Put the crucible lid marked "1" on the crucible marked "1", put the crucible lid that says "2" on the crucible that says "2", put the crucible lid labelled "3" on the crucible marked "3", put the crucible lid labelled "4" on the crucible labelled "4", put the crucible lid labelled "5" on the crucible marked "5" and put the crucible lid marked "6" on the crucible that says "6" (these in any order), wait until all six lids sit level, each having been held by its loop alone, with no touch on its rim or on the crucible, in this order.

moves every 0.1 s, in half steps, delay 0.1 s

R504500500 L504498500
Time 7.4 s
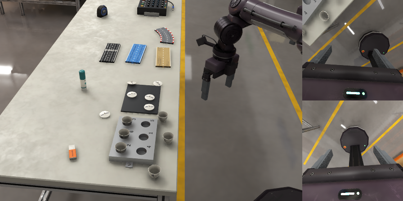C537 R642624519500600500577500564110e709552555 L557648463500600500577500564110e592568398

L502498500
L498498506504502502500
L491498517508508503500
L484500525513512507500
L474498536517516511500
L465494549523520512500e483532489
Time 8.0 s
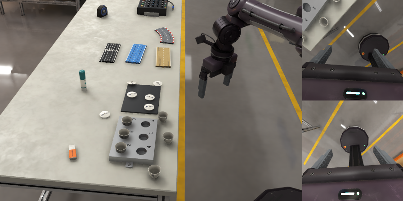C537 R642625519500600500577500564110e709552555 L554648468497600508581498558110e591570396

L458490559527524516500e477544486
R502498500 L451486568532526522500e479548485
L445478574536526526500e479552485
L439468580538524529500e477560488
L430456585541522537500e475568490
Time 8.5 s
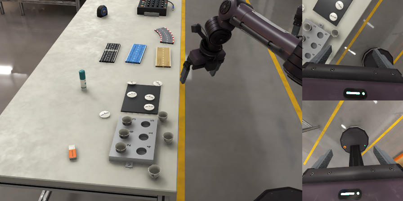C537 R642624519500600500577500564110e709552555 L542645484486593534592500539110e586581393

L424444583543520541500e476574494
L417434578543514545500e476580498
L413426570543506547500e476586504
L408418559544500549500e475590512
L403414543542490549500e480594523
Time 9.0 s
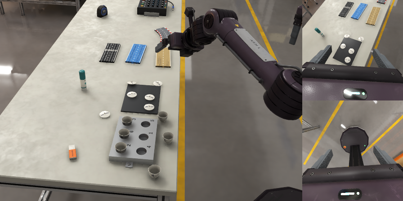C537 R642624519500600500577500564110e709552555 L516627507460557572592527530110e579606393

L400418527537480546500e480596529
L398428509533472542500e483594539
L399442493529466536500e487594547
L402464477522458527500e492594555
L409486466517454517500e494588565
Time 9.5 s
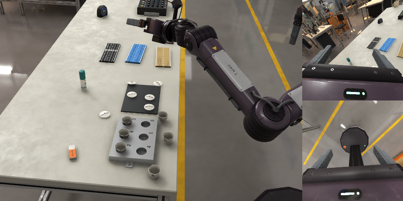C537 R642624519500600500577500564110e709552555 L488609511429513569567545560110e575631404

L421510463513452507500e499584572
L433536465506452498500e504576580
L448560470499456488500e508568584
L462580477496460476500e510558588
L477592484492464468500e512548591
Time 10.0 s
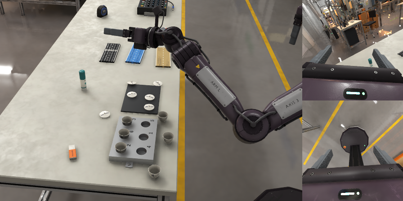C537 R642624519500600500577500564110e709552555 L469616502408510538538541583110e575647421

L489596489489472461500e513536595
L500598496487480453500e513520597
L508594501484490447500e509504598
L517588513484504443500e503488596
L528576524488516443500e500474590
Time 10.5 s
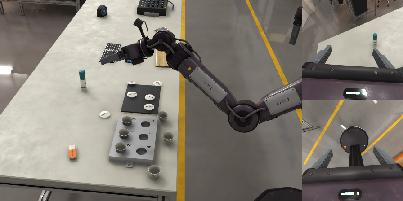C537 R642625519500600500577500564110e709552555 L465646500417555513538536585110e579655451

L537560536492526446500e497464578
L543544545495532454500e497460566
L548532551497534462500e496460556
L550520551502532468500
L547512549502532474500
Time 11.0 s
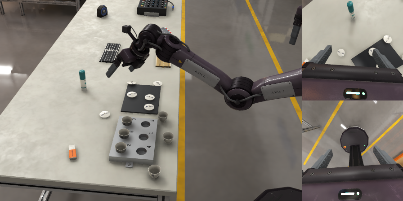C537 R642624519500600500577500564110e709552555 L476660512455585527572517568110e579647468

L543504543503528480500
L536500534503522486500
L528500524503516492500
L517498515504510496500
L508498505502504498500
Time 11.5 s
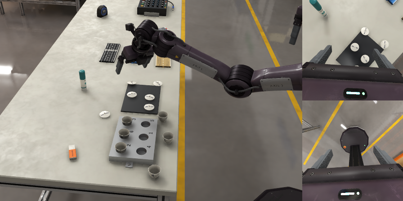C537 R642624519500600500577500564110e709552555 L484662522474590536586504551110e580642473

hold
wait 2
L504496500
hold
L506496500
L508494499
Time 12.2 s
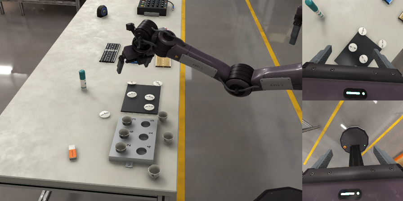C537 R642624519500600500577500564110e709552555 L485662522476589538587503549110e580642473

hold
hold
hold
L504506498500500500460
L504516498500500498460
L504534500498500498460
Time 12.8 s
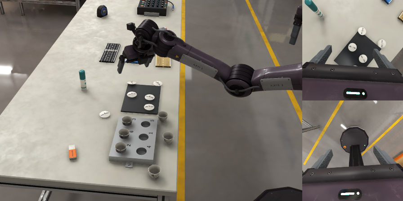C537 R642624519500600500577500564110e709552555 L486663522476590538587502549110e580643473

L502548500498500498500
L502560500498500498460
L502564500498500498460
L504558500500500498460
L504546500500500498460
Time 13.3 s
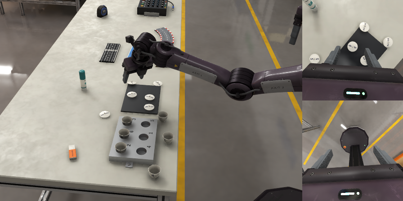C537 R642624519500600500577500564110e709552555 L485677523478591536587501549057e581645472

L504530502498500498473
L504518500
L504506500500500500500
hold
hold
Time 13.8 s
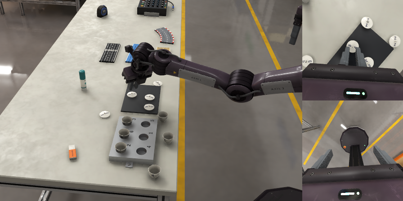C537 R642624519500600500577500564110e709552555 L485685523480591535587500549016e581646471

L502504502
L500514506
L499520510
L499522510
L499520508
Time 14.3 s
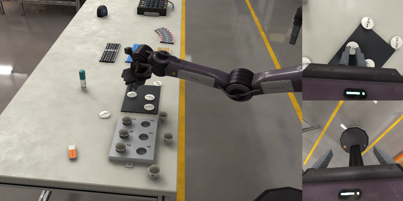C537 R642624519500600500577500564110e709552555 L484689525480591535587500549016e579644471

L500516506
L502508504
L504504502
L504500500
hold
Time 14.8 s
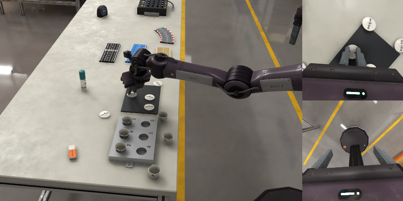C537 R642624519500600500577500564110e709552555 L483693526480591535587500549016e578642471

hold
L506496500500502500484
hold
hold
hold
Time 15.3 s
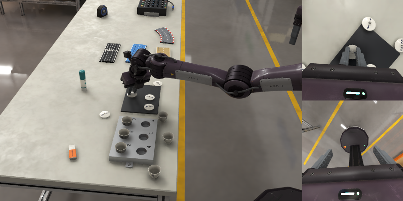C537 R642624519500600500577500564110e709552555 L483693526481592535587500549016e578642471

hold
L504498498
hold
hold
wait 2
L506486498500498500500
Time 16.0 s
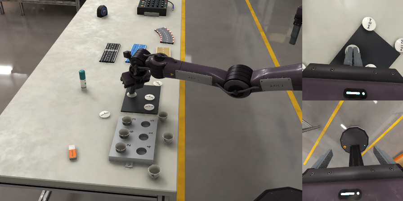C537 R642624519500600500577500564110e709552555 L483693526481591535587500549002e578641471

L506470496
L509452485500496500500
L512442467502494502500
L518446441500492500500
L522458416500492500500
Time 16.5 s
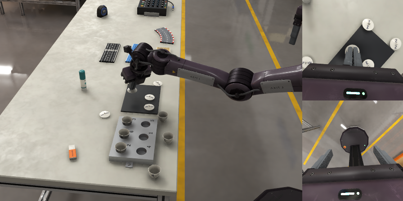C537 R642624519500600500577500564110e709552555 L485683521478591535585500552002e582649470

L523474404500494500500
L525486400500494500500
L525494400500492502500
L523498400500494504500
L523498398500494506500
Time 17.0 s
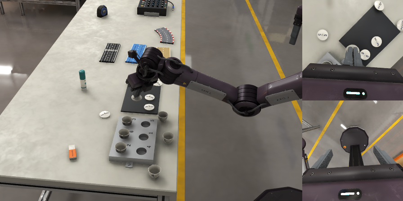C537 R642624519500600500577500564110e709552555 L491678494474590534581501558002e590661465

L523498398500492506500
L523498400500492506500
L523498400500494506500
L523498398500494504500
L523498400500492502500e506512477
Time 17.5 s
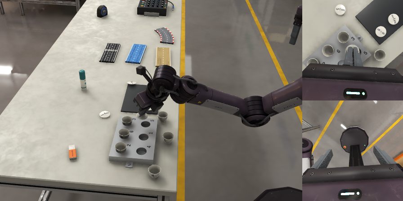C537 R642624519500600500577500564110e709552555 L496678466467588533577505564002e595668462

L525498398498492500500e502512474
L525498398498492500500
L525498398498492498500
L523498400498494496500
L523498402498494496500
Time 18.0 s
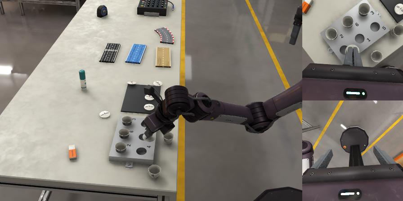C537 R642624519500600500577500564110e709552555 L503678438465589530572505569002e594669456

L524500406500492496500
L523504420500492494500
L518508439500492494500
L512514465500494494500
L507518487500496494500
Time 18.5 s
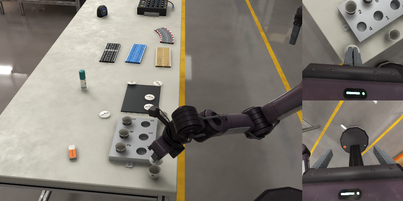C537 R642624519500600500577500564110e709552555 L508680416467590528567502574002e592669449

L504512498500498496500
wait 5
L502498500
hold
L502498500
hold
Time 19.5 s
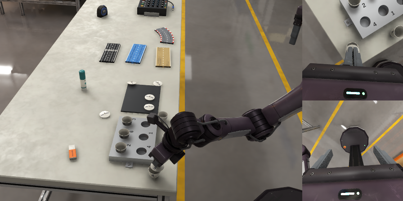C537 R642624519500600500577500564110e709552555 L508682416469591527566500575002e592669448

hold
L498504504
L495510508
L495514508
L496514504
L500510502
L502506500
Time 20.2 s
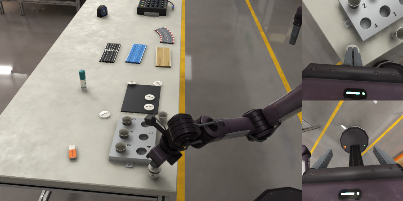C537 R642624519500600500577500564110e709552555 L506686417470591527567500575002e593670448

L502506500
L502504500500500500515
L504500500500500500514
hold
hold
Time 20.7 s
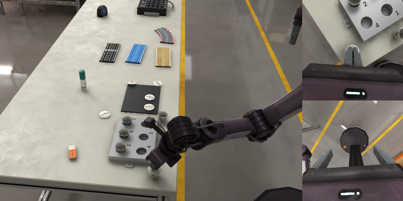C537 R642624519500600500577500564110e709552555 L506687417469591527566500575006e593670448

L502498500
hold
hold
hold
L502484500
L500472506500500502500
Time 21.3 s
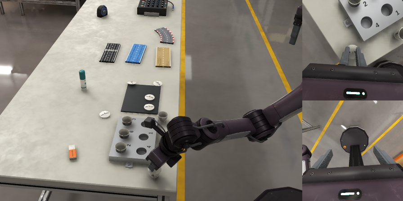C537 R642624519500600500577500564110e709552555 L506687417470591527566500575016e593670448

L490468529500500506500
L478470554503502508540
L467480576503502508540
L460492591502500504540
L459498597502500502540
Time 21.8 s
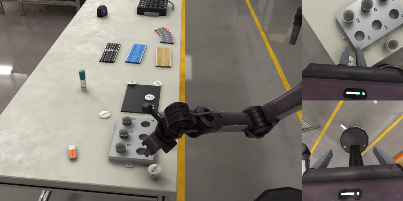C537 R642624519500600500577500564110e709552555 L501681428465589528567502574016e592669452

L461498597502502500540
L461498597502502500540
L461496597502502498540
L461496597504500500540
L460496595504500502540
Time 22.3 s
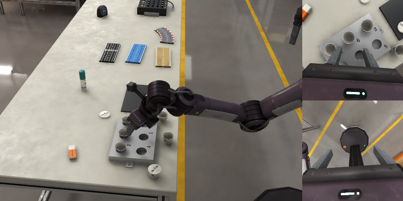C537 R642624519500600500577500564110e709552555 L487681458467589530568500573069e588664456

L461496597502502502534
L461496597502502504500
L460496595
L460498593502500504500
L464504585
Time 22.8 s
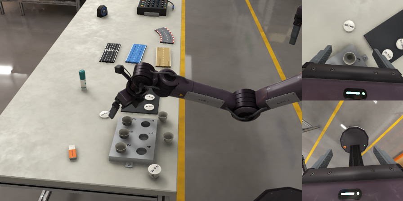C537 R642624519500600500577500564110e709552555 L477681483466589532569500573110e583657460

L471512570502502504500
L483520543
L493524521504502504500
L500516506
L504506502
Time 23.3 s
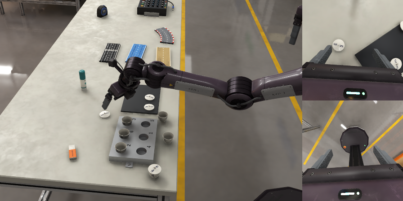C537 R642624519500600500577500564110e709552555 L469686499465587534569500572110e578648463

L504500500
hold
hold
hold
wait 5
L502504502
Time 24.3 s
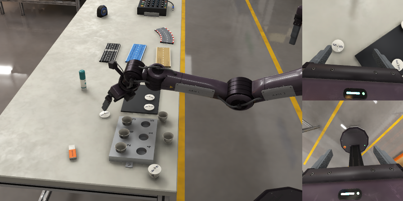C537 R642624519500600500577500564110e709552555 L469687499464587535570500572110e578649463

L498512506
L495518508
L495522508
L494520506
L496514506
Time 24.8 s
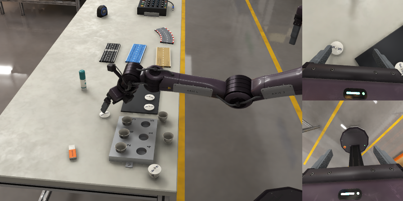C537 R642624519500600500577500564110e709552555 L467693501465587535570500572110e576645462

L500508504
L502502502
hold
hold
L506498498500500500460
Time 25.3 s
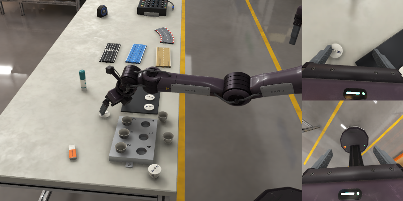C537 R642624519500600500577500564110e709552555 L466694502464587535570500572110e575643462

L506498500500500500460
L506498500500500500460
hold
L506496500500500500460
L504496500500500500460
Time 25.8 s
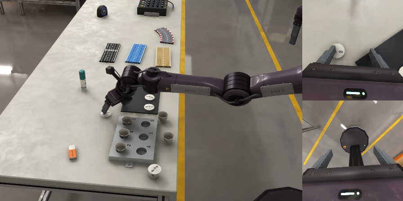C537 R642624519500600500577500564110e709552555 L466695502465587535570500572076e575643462

L504496498500500502460
L506496498500500502460
L506498500500500500460
L504496500500500500468
hold
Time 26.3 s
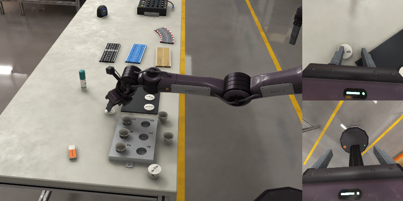C537 R642624519500600500577500564110e709552555 L466695502464587535569500572031e575643462

hold
hold
hold
L506496500500500500472
hold
hold
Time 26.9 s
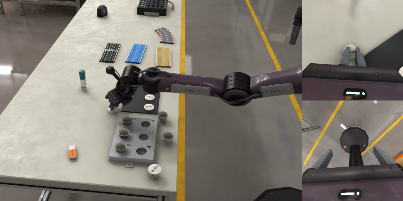C537 R642624519500600500577500564110e709552555 L466695502464587535570500572007e575643462

hold
hold
hold
L506486500500502500500
L508472499500506500500
L516452497500512500500
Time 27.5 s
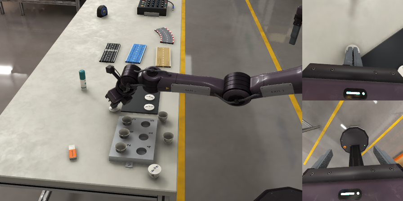C537 R642624519500600500577500564110e709552555 L467692502465587535571500570002e575643462

L529438490500516500500
L555440482500518500500
L578452475500520500500
L592468470500520500500
L596482465500520498500
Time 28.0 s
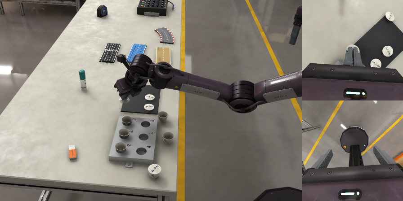C537 R642624519500600500577500564110e709552555 L480679497470587540581501559002e582653465

L598494465500520498500
L598500465500518498500
L596500465500518502500
L592500468502520506500
L578506473502520504500
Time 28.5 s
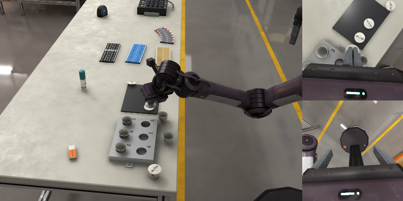C537 R642624519500600500577500564110e709552555 L506678487476586545590502544002e599665473

L561510480500520500500
L537516489498516496500
L516518497497510492500
L506512498498506494500
hold
